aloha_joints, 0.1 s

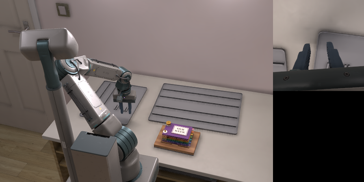R joints -74 46 -73 126 58 56 -45, 431 118 97, -1 1 -100, -18 98 1, 31. Torso joints 499. Base. Camera -898 -452 1285, 75 28 -59, 31 -95 -6
[-1.296, 0.803, -1.283, 2.207, 1.005, 0.970, -0.789, 0.28, 0.499, 0.000, 0.000, 0.000]

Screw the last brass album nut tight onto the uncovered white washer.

[-1.294, 0.760, -1.194, 2.178, 0.956, 0.912, -1.088, 0.28, 0.499, 0.000, 0.000, 0.000]
